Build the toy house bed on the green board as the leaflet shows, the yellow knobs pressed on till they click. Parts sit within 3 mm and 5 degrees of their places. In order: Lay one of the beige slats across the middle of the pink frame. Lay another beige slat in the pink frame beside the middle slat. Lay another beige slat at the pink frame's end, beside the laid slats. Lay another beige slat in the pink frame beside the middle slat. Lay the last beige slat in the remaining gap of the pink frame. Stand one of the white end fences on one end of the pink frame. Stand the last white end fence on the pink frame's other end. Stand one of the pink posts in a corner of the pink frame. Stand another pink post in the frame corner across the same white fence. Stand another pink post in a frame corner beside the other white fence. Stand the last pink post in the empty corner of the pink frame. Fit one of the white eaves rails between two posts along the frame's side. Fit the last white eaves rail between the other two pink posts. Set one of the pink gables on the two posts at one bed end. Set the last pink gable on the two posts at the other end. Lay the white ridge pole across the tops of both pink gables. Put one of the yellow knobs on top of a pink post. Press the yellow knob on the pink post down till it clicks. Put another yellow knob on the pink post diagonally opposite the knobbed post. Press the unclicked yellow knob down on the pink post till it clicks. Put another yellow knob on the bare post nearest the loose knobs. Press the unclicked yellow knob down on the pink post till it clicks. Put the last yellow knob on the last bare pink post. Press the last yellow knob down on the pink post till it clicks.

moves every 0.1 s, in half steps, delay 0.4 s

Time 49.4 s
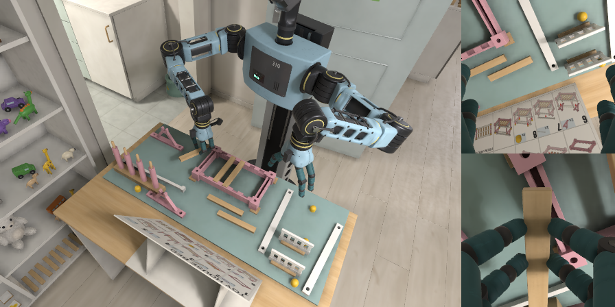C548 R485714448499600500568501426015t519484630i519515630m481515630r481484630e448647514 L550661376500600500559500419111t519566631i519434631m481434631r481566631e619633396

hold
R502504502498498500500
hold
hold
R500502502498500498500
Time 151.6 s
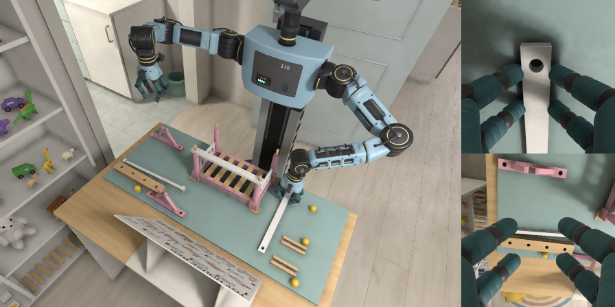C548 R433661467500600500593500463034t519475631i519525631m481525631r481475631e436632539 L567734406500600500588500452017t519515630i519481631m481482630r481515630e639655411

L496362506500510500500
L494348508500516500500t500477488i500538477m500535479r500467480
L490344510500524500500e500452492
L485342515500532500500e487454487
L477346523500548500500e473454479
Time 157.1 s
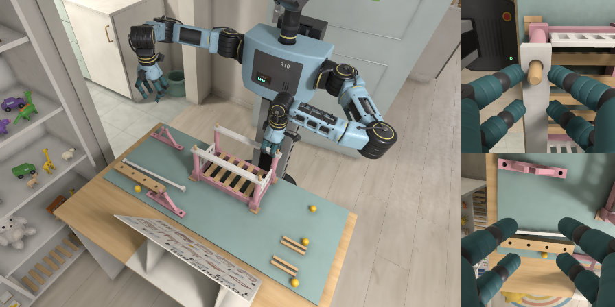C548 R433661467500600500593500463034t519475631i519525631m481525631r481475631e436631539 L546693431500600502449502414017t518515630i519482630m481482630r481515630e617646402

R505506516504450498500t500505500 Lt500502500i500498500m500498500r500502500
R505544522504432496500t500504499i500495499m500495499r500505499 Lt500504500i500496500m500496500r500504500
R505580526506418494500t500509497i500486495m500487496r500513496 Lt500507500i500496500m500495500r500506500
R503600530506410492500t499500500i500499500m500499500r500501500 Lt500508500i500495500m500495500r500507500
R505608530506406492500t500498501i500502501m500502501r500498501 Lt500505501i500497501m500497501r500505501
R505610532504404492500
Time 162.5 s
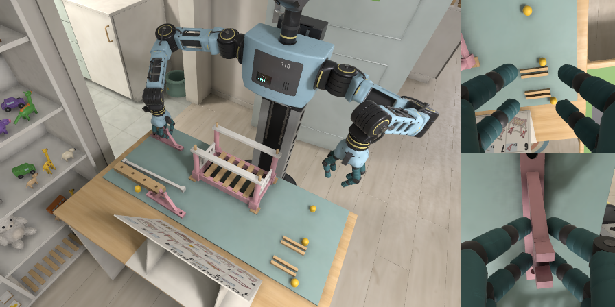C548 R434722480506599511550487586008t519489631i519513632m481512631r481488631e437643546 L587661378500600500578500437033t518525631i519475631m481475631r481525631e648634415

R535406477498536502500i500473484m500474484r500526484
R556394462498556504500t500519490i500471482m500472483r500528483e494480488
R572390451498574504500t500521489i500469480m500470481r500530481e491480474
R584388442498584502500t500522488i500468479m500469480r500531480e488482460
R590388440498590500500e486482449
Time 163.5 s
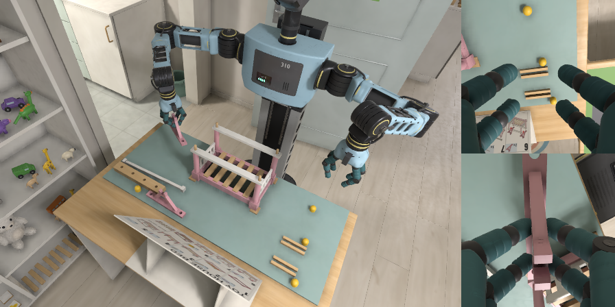C548 R453691467508600504592491538005t519490630i519511631m481511630r481489630e436638540 L587661378500600500578500437033t518525631i519475631m481475631r481525631e648634415

R582400447500582494500e505458418
R570422453500570494500
R555454464500556494500
R537480476498538494500
R520494489498520496500
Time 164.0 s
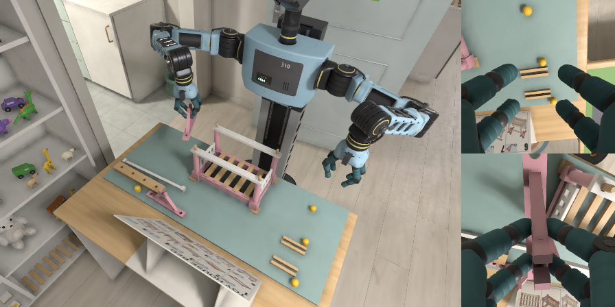C548 R471668455510599497596490475005t519490630i519511631m481511630r481489630e435631524 L587661378500600500578500437033t518525631i519475631m481475631r481525631e648634415

hold
hold
hold
hold
R514512495500500502500
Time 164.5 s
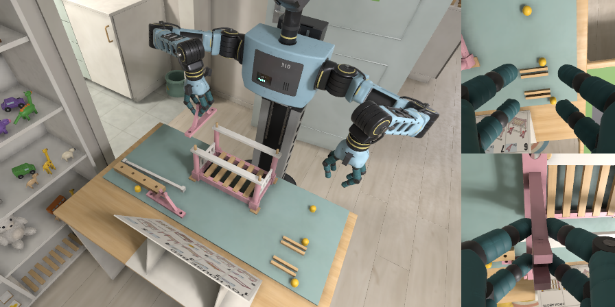C548 R478662449511599494586487450005t519490630i519511631m481511630r481489630e436628517 L587661378500600500578500437033t518525631i519475631m481475631r481525631e648634415

R526526491502500504500
R533538487502500506500
R531542487502500508500t500521489
R524540491
R514536497
R504526500
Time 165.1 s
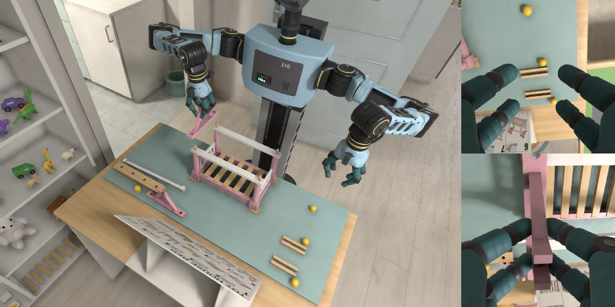C548 R481666448509599494586489450005t519490630i519511631m481511630r481489630e437628514 L587661378500600500578500437033t518525631i519475631m481475631r481525631e648634415

R502520502
R500514502
R500512502
hold
hold
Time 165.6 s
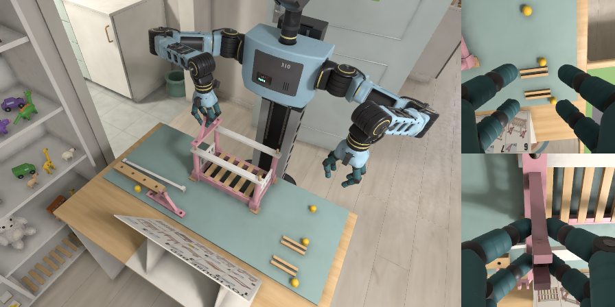C548 R484673446507600495586492450005t519490630i519511631m481511630r481489630e437630511 L587661378500600500578500437033t518525631i519475631m481475631r481525631e648634415

hold
R500480504
R500458504
R500438502
R496432504
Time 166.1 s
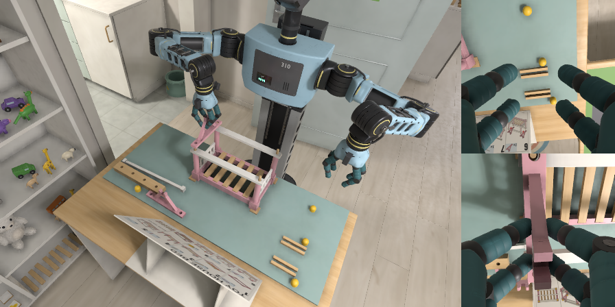C548 R484674446506600494586492450005t519490630i519511631m481511630r481490630e437631511 L587661378500600500578500437033t518525631i519475631m481475631r481525631e648634415

R479450515e501478514
R463472526
R465490523
R477498517
hold
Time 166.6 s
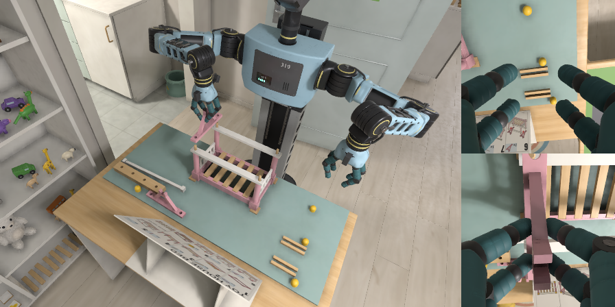C548 R483664447507600495586491450005t519490630i519511631m481511630r481489630e437627511 L587661378500600500578500437033t518525631i519475631m481475631r481525631e648634415

hold
hold
hold
R512512496502500502500
R522524489
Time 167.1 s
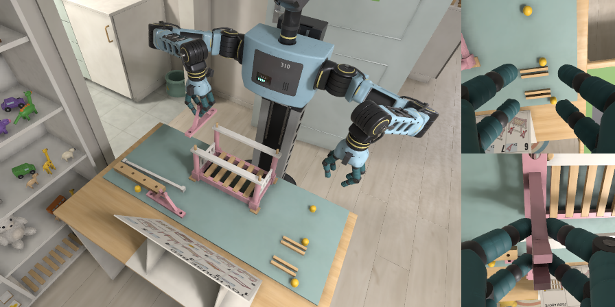C548 R479663449507600495586491450005t519490630i519511631m481511630r481489630e437627516 L587661378500600500578500437033t518525631i519475631m481475631r481525631e648634415

R527536485
R527542487
R520540491
R512534498500500500500
R504524500
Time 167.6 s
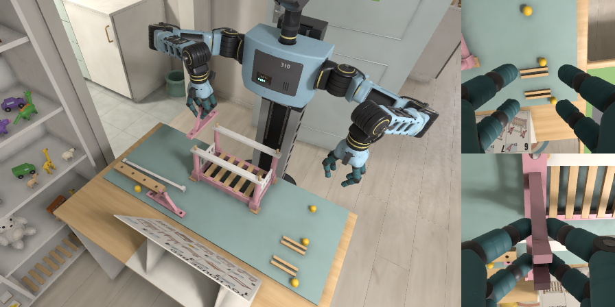C548 R481666448506600496586493450005t519490630i519511631m481511630r481489630e437628513 L587661378500600500578500437033t518525631i519475631m481475631r481525631e648634415

R502518502
R500514502
R500512502
R500508502
hold
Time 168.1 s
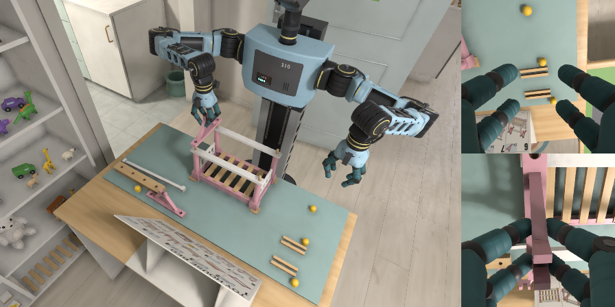C548 R484673446506600496586493450005t519490630i519511631m481511630r481489630e437630510 L587661378500600500578500437033t518525631i519475631m481475631r481525631e648634415

hold
hold
R500508504
R500516504
R500520504
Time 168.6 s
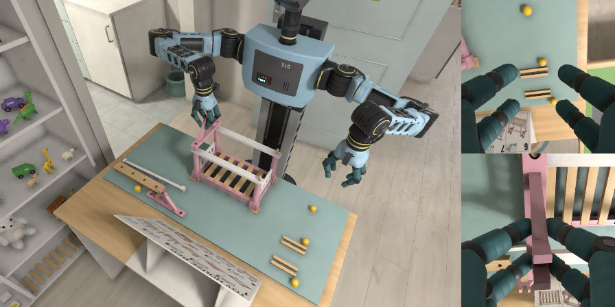C548 R484675446506600496586493450005t519490630i519511631m481511630r481489630e437631510 L587661378500600500578500437033t518525631i519475631m481475631r481525631e648634415

R500518502
R500512502
hold
hold
hold
Rt500516493i500474485m500475486r500524487
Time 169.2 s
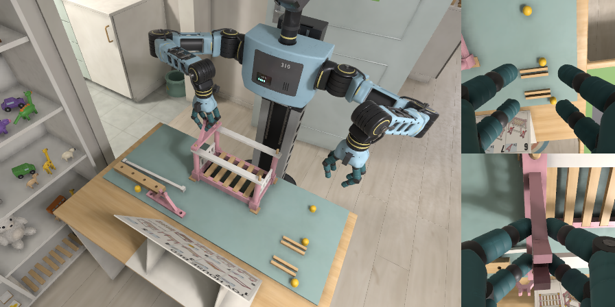C548 R484678446506600496586493450005t519490630i519511631m481511630r481489630e437632511 L587661378500600500578500437033t518525631i519475631m481475631r481525631e648634415

Rt500505498i500491496m500491496r500509496
Rt500499500i500501500m500501500r500499500
Rt500497500i500503500m500503500r500497500
Rt500495500i500505500m500505500r500495500
Rt500493500i500507500m500507500r500493500
hold
Ri500503500m500504500
R500496502m500501500r500499500
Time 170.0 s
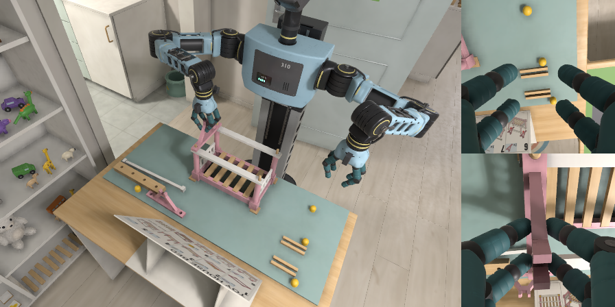C548 R484678446506600496586493450012t519486631i519514631m481514631r481486631e437632511 L587661378500600500578500437033t518525631i519475631m481475631r481525631e648634415

R500468502
R500436502
R500410504e506462494
R500404504e508458492
R500428502
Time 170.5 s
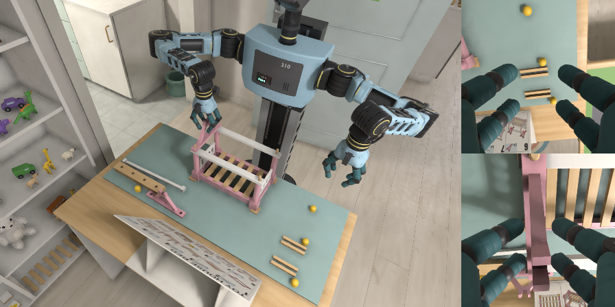C548 R484678446506600496586493450023t519480631i519519631m481520631r481480631e437632511 L587661378500600500578500437033t518525631i519475631m481475631r481525631e648634415

hold
hold
hold
hold
hold
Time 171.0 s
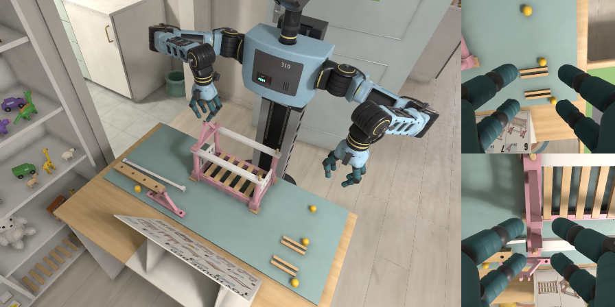C548 R484662446506600496586493450023t519480631i519519631m481519631r481481631e438625509 L587661378500600500578500437033t518525631i519475631m481475631r481525631e648634415

B500500505
B500500518
B500499536
B500499552
B499499561
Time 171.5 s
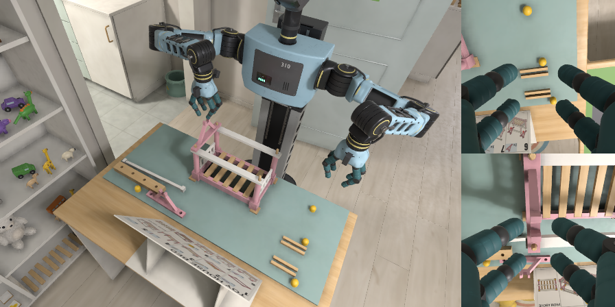C548 R484662446506600496587493450023t519480631i519519631m481519631r481481631e438625509 L588661378500600500578500438033t518525631i519475631m481475631r481525631e648634415

B499499562
R502498504 B500499555
B500499542
B500499523
hold
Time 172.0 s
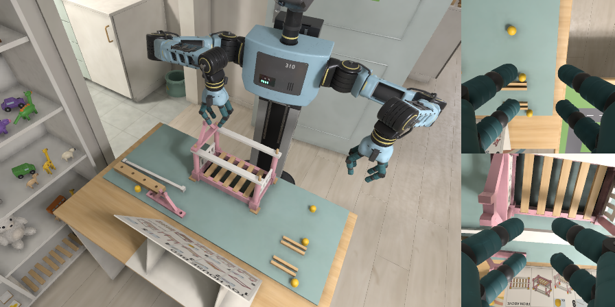C548 R497662433507600498594493467023t519480631i519519631m481519631r481481631e441625487 L612661385500600500588500453033t518525631i519475631m481475631r481525631e664634433

R496500504
hold
hold
hold
R488498495500512500500
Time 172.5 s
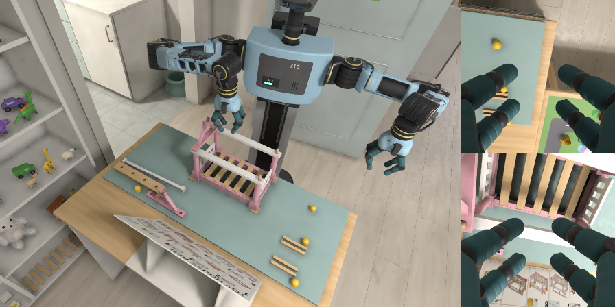C548 R503662428507600498596493474023t519480631i519519631m481519631r481481631e443625477 L621661389500600500592500460033t518525631i519475631m481475631r481525631e670634441

R471502487502526500500
R449518474504546500500
R432540465504562502500
R420560457504576502500
R410572452504584502500
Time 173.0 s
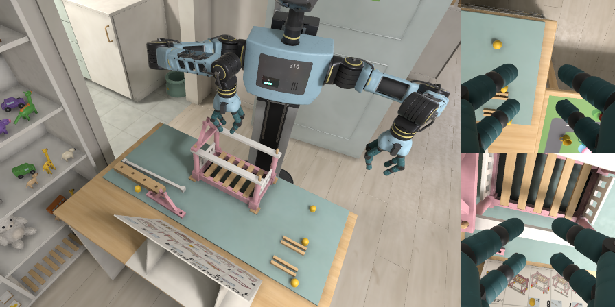C548 R502662428507600498595493469023t519480631i519519631m481519631r481481631e443625478 L621661389500600500592500460033t518525631i519475631m481475631r481525631e670634441

R404578450504590502500
R402580448504592502500e494524506
R402580448504592504500e498522500
R402580446502592504500e502520494
R402580446502592504500e505520488
